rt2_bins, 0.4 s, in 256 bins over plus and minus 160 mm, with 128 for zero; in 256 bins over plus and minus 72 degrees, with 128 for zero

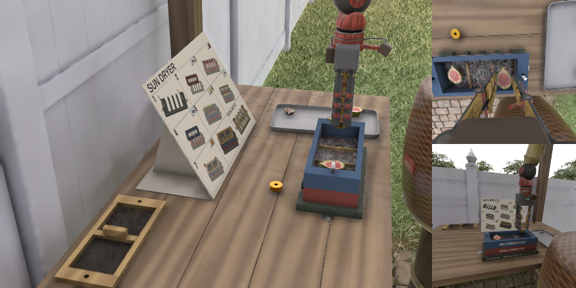R 378 -15 141, -1 0 -100, -33 -94 1, 36. Camera 737 1114 672, -4 -88 -47, -100 6 -2

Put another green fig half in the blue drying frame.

0 128 127 124 128 128 128 188
